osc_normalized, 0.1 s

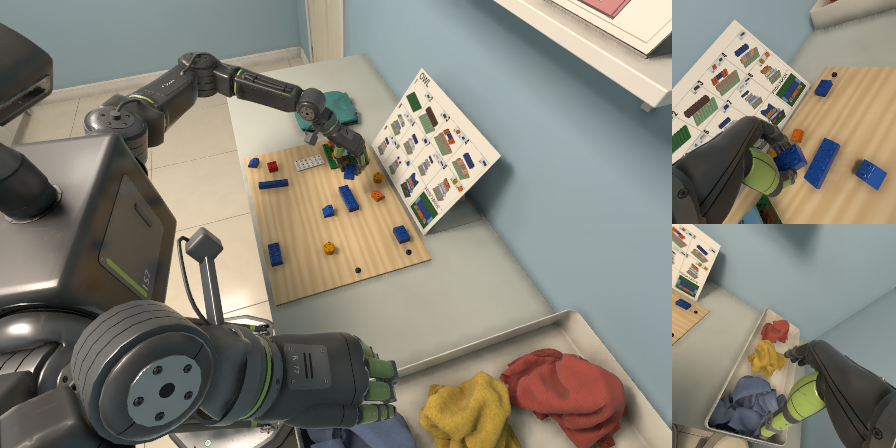R 371 -261 414, 0 0 -100, 100 0 0, 96, tips 15 -12 123, 21 106 124, 4 106 125, -13 107 122, -28 104 102. L 516 364 114, 0 -1 -100, -94 33 0, 26, tips 15 -26 124, 24 -67 125, 6 -67 125, -10 -42 56, -22 -42 51. Base. Camera 377 -349 820, 7 59 -80, 99 -16 -3

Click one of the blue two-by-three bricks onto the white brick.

[0.001, 0.002, 0.000, 0.000, 0.000, 0.000, -1.00, 0.000, 0.000, 0.000, 0.000, 0.000, 0.000, 0.000, 0.000, 0.000, 0.000, 0.000, 0.000, 0.000, 0.000, 0.000, -0.001, 0.148, 0.012, 0.008, -0.001, 0.085, 0.78, 0.000, 0.000, 0.000, 0.000, 0.000, 0.000, 0.000, 0.000, 0.000, 0.000, 0.000, 0.000, 0.000, 0.000, 0.000, 0.000, 0.000, 0.000]
